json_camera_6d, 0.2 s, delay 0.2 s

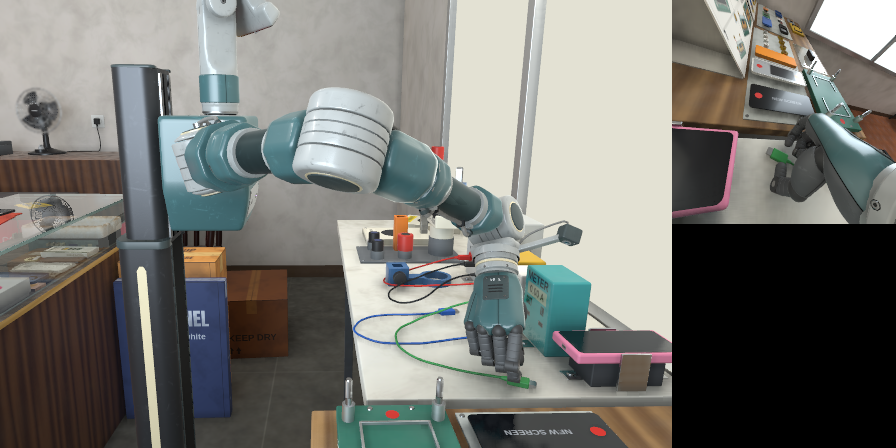R 247 206 655, 18 97 13, -41 20 -89, 15, tips 17 26 106, 17 68 108, 6 44 74, -10 40 66, -22 39 60. Base. Camera 358, 1 -97 -22
{"arm": {"position": [0.247, 0.206, 0.655], "rotation": [0.895, -0.111, -0.431, -0.406, 0.195, -0.893], "gripper": 0.015, "thumb": [0.017, 0.026, 0.106], "index": [0.017, 0.068, 0.108], "middle": [0.006, 0.044, 0.074], "ring": [-0.010, 0.040, 0.066], "little": [-0.022, 0.039, 0.060]}, "base": [0.000, 0.000, 0.000]}

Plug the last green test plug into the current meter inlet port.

{"arm": {"position": [0.246, 0.215, 0.656], "rotation": [0.892, -0.107, -0.439, -0.414, 0.195, -0.889], "gripper": 0.016, "thumb": [0.017, 0.026, 0.106], "index": [0.017, 0.068, 0.108], "middle": [0.006, 0.044, 0.074], "ring": [-0.010, 0.040, 0.066], "little": [-0.021, 0.039, 0.060]}, "base": [0.000, 0.000, 0.000]}
